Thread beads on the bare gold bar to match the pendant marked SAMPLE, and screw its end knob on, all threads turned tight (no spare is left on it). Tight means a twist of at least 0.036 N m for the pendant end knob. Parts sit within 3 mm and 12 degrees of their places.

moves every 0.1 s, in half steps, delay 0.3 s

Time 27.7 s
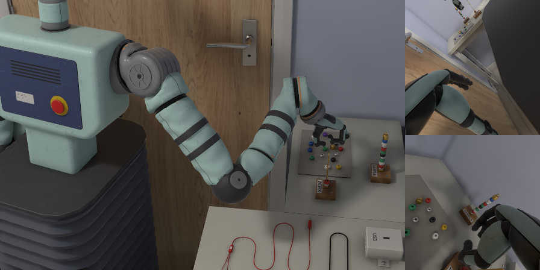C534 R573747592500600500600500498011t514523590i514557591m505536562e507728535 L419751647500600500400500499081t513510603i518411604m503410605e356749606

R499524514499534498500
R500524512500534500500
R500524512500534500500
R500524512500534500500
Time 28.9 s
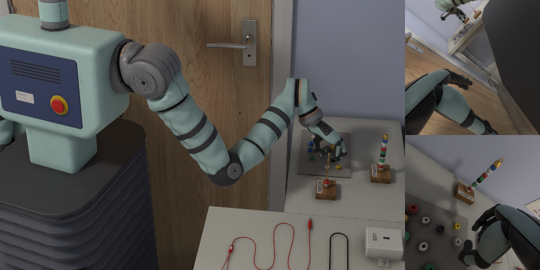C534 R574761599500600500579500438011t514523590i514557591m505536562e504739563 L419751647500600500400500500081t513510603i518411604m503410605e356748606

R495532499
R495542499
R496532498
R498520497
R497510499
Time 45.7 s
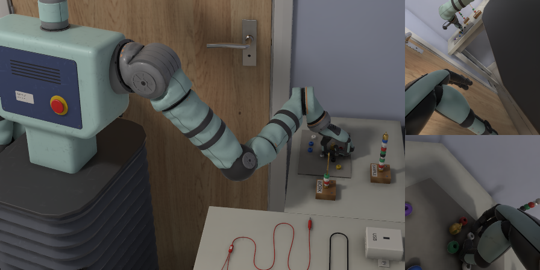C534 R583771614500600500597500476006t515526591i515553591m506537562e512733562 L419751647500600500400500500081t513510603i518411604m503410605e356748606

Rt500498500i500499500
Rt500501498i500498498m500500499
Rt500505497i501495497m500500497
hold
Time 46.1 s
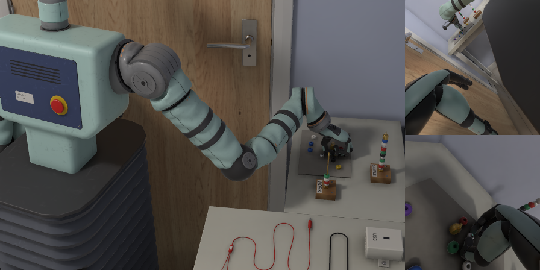C534 R583771614500600500597500476002t515528590i515549591m506537562e512733562 L419751647500600500400500500081t513510603i518411604m503410605e356748606

Rt501506498i501495499m500500497
Rm500500497
Rt501506498i501494498
Rm500500497
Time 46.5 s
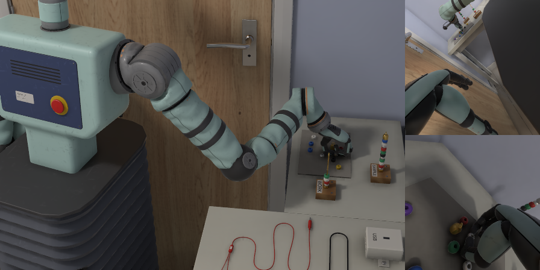C534 R583771614500600500597500476002t515528589i516548590m506537560e512734562 L419751647500600500400500500081t513510603i518411604m503410605e356748606

Rt501506498
R497496499
R496484498m500500498
R498468497
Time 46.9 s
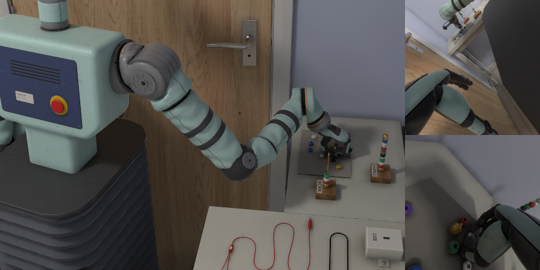C534 R583771614500600500597500476001t515529589i516547591m506537556e512733562 L419751647500600500400500500081t513510603i518411604m503410605e356748606

R496446493e506494494
R492428486
R487416470
R485410458
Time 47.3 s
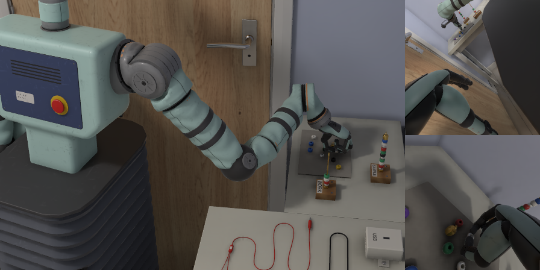C534 R582765613500600500597500476001t515529590i516547591m506537554e513733561 L419751647500600500400500500081t513510603i518411604m503410605e356748606

R481416444500498500500e495500480
R477424433e490502471
R472436421e482506469
R471452415e476508463
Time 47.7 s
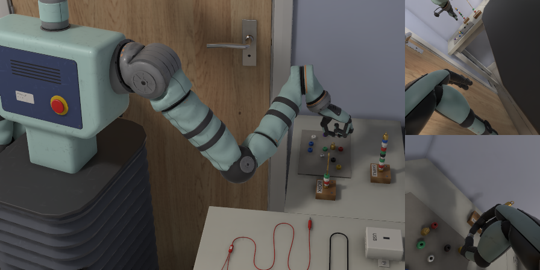C534 R579747604500600501597500476001t515529590i516547591m506537554e511733558 L419751647500600500400500500081t513510603i518411604m503410605e356748606

R470468413e471506454
R471482415498500501500
R476492431
R482500453
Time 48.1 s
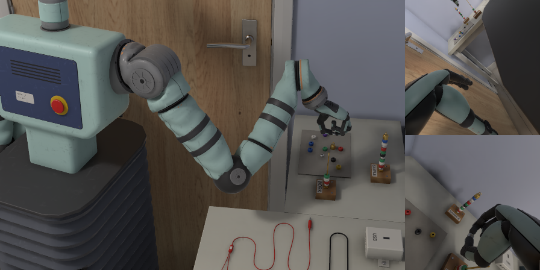C534 R574737589500600501597500477001t515529590i516547591m506537554e508734552 L419751647500600500400500500081t513510603i518411604m503410605e356748606

R490500476
hold
hold
hold
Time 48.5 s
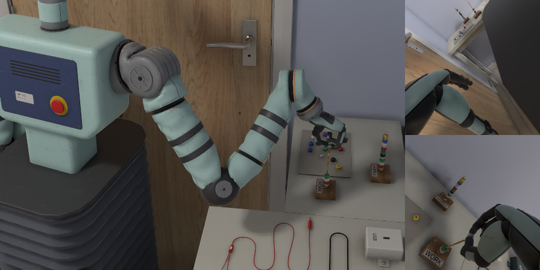C534 R569736575500600501597500477001t515529590i516547591m506537554e500735541 L419751647500600500400500500081t513510603i518411604m503410605e356748606

hold
R498508501
R499518503
R498518501
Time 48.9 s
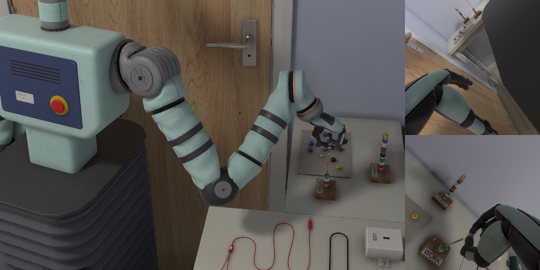C534 R570736575500600500597500477001t515529590i516547591m506537554e500735541 L419751647500600500400500500081t513510603i518411604m503410605e356748606

R497514499
R497514499
R498514501
hold
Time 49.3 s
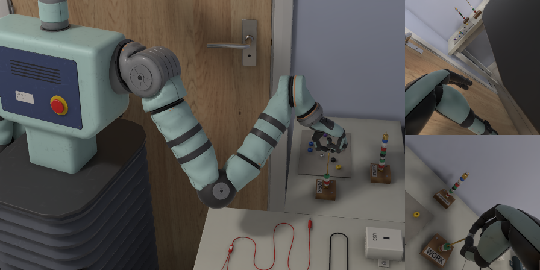C534 R570741576500600500597500477001t515529590i516547591m506537554e499735540 L419751647500600500400500500081t513510603i518411604m503410605e356748606

R497500499
hold
hold
Rt501505498m500501499
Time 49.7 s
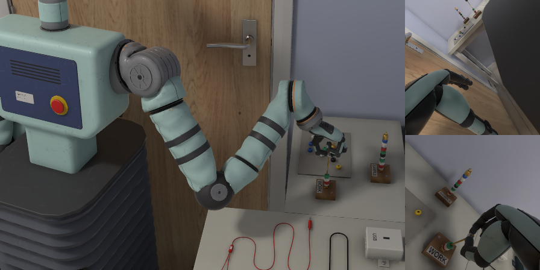C534 R570743576500600500597500477001t515529590i516547591m506537554e498736539 L419751647500600500400500500081t513510603i518411604m503410605e356748606

Rt500502499i500498499m500500499
Rt500499500i500501500m500499500
Rt500499500i500502500m500499501
Rt500498500i500502500
Rt500497500i500504500m500500501
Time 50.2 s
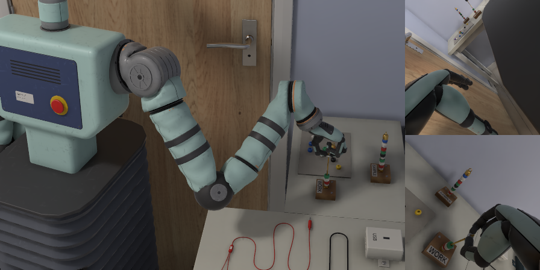C534 R570743576500600500597500477002t515528590i515547591m506537553e497736539 L419751647500600500400500500081t513510603i518411604m503410605e356748606

Rt500495501i499507500m500500504
Rt500496500m500500505
Rm500500505
Rm500500505
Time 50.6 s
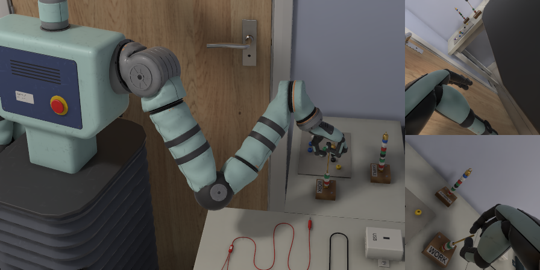C534 R570743576500600500597500477005t515526590i515551591m506536554e497736539 L419751647500600500400500500081t513510603i518411604m503410605e356748606

R499494498
R497478499
R499462505
R506470526499498498500
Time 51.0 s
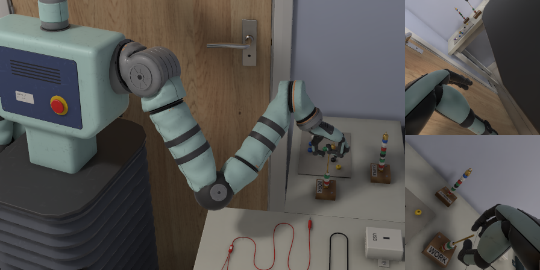C534 R570743576500600500597500477011t515523590i515556591m506536561e498735539 L419751647500600500400500500081t513510603i518411604m503410605e356748606

R513488550e533496532
R519508568500498500500
R523526575500496500500
R520542574
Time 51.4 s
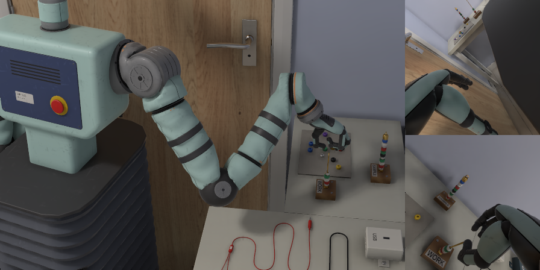C534 R571738578500600500597500478011t515523590i515556591m506536562e501735543 L419751647500600500400500500081t513510603i518411604m503410605e356748606

R519550568502496499500
R517558560
R512564551502498499500e509494511
R508556537502496499500
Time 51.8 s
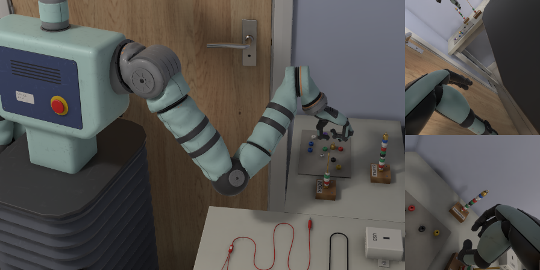C534 R576746596500600499598500480011t515523590i515556591m506536562e508735553 L419751647500600500400500500081t513510603i518411604m503410605e356749606

R504540523
R502520511
hold
hold
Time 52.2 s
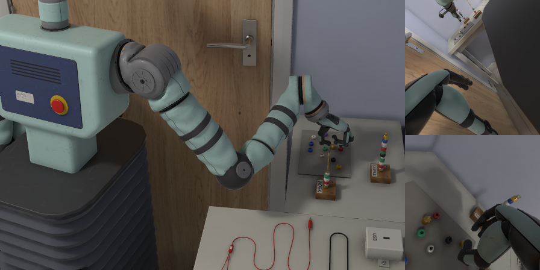C534 R579759606500600499598500482011t515523590i515556591m506536562e510734555 L419751647500600500400500500081t513510603i518411604m503410605e356748606

hold
R497520499
R497542499
R497540499
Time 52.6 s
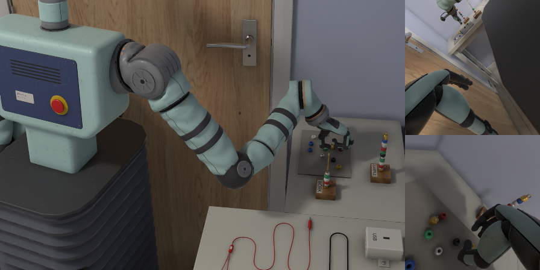C534 R580761607500600500598500482011t515523590i515556591m506536562e509734555 L419751647500600500400500500081t513510603i518411604m503410605e356748606

R496528498
R497518499
R497508499
hold
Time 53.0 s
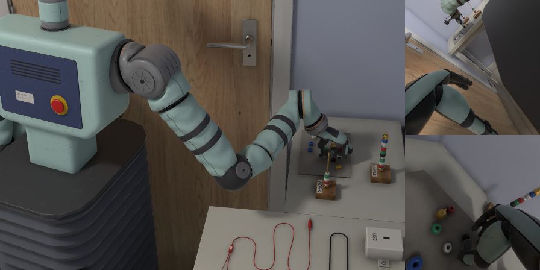C534 R579770607500600500598500482011t515523590i515556591m506536562e508735554 L419751647500600500400500500081t513510603i518411604m503410605e356748606

hold
Rt500502501i500498501
Rt500504501i500496501
Rt500504500
Rt500504500i501495500
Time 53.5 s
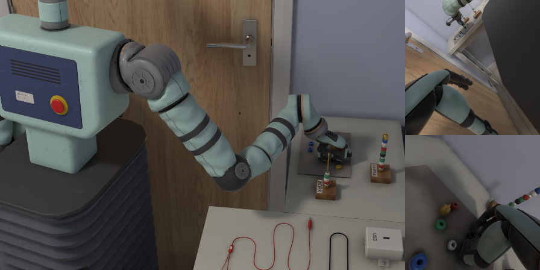C534 R579771607500600500598500482010t515523590i515555591m506536562e508735554 L419751647500600500400500500081t513510603i518411604m503410605e356748606

Ri501495500
Ri501495500
Rt500499499i500499499
Rt500500498i500499498m500500498
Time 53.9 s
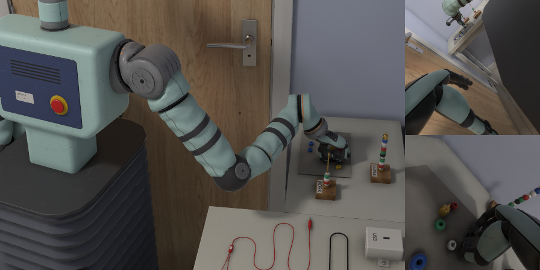C534 R579771607500600500598500482004t515527591i515550592m506536562e508735554 L419751647500600500400500500081t513510603i518411604m503410605e356748606

Ri500499499m500500497
Rt500503499i500497500
Rm500500497
hold
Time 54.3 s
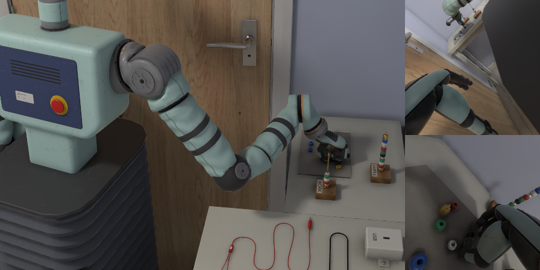C534 R579771607500600500598500482004t515526590i515549591m506536561e508735554 L419751647500600500400500500081t513510603i518411604m503410605e356748606

Rt500503499m500500498
R497496499m500501498
R497484499i501497499
R499470498
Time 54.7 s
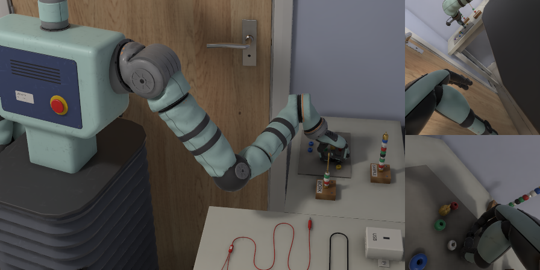C534 R579771607500600500598500482003t515527590i515549592m506536557e508735554 L419751647500600500400500500081t513510603i518411604m503410605e356748606

R497450495
R494436490e509494495
R491422480
R489416469
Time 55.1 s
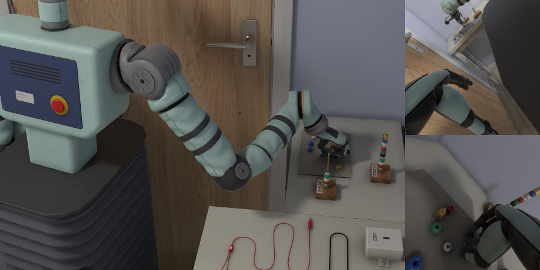C534 R579765606500600500598500482004t514527590i516549592m506537556e508735554 L419751647500600500400500500081t513510603i518411604m503410605e356748606

R487416459
R483422447
R479434436e493498476
R476448428t501503500
